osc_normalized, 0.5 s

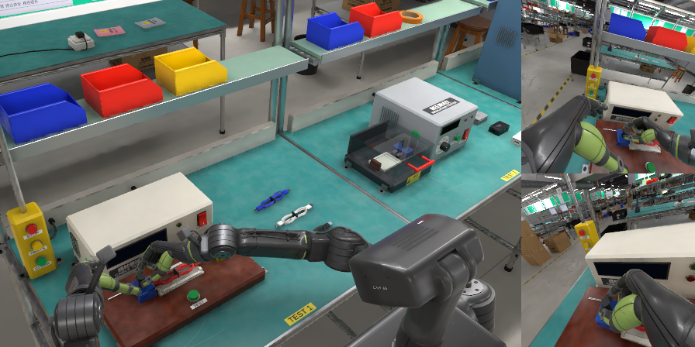R 609 189 90, -1 76 -65, 100 1 0, 3, tips 16 34 123, 16 61 124, 7 45 63, -10 43 56, -22 42 50. L 530 282 228, 23 -71 -66, -95 -32 1, 96, tips 15 12 123, 21 -106 124, 4 -106 125, -13 -107 122, -28 -104 102. Camera -169 511 1021, 61 -52 -60, -62 -78 5

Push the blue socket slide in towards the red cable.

[0.000, -0.013, 0.005, 0.000, 0.000, -0.001, 0.78, -0.011, -0.131, 0.033, -0.015, 0.114, 0.034, 0.000, 0.000, 0.006, 0.001, -0.008, 0.007, 0.000, 0.000, 0.000, -0.002, -0.014, 0.004, 0.000, 0.000, -0.001, -1.00, 0.000, 0.000, 0.000, 0.000, 0.000, 0.000, 0.000, 0.000, 0.000, 0.000, 0.000, 0.000, 0.000, 0.000, 0.000]
